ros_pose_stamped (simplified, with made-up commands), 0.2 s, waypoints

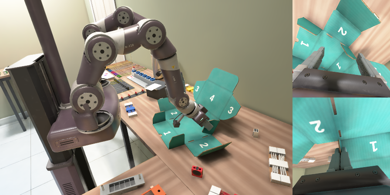R 520 -140 940, 60 7 -79, -13 99 0, 7. L 460 86 1003, 10 -9 -99, 85 53 4, 94. Base. Camera 172 -792 1461, 12 89 -44, 97 -20 -13
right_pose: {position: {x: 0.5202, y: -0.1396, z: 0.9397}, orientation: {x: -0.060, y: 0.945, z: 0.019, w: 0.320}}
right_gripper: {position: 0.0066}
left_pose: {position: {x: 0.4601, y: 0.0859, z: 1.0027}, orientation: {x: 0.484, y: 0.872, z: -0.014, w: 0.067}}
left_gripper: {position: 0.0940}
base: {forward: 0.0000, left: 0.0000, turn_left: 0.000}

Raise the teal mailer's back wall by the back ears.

right_pose: {position: {x: 0.5137, y: -0.1409, z: 0.9323}, orientation: {x: -0.059, y: 0.925, z: 0.022, w: 0.376}}
right_gripper: {position: 0.0000}
left_pose: {position: {x: 0.4619, y: 0.0823, z: 0.9941}, orientation: {x: 0.580, y: 0.814, z: -0.016, w: 0.023}}
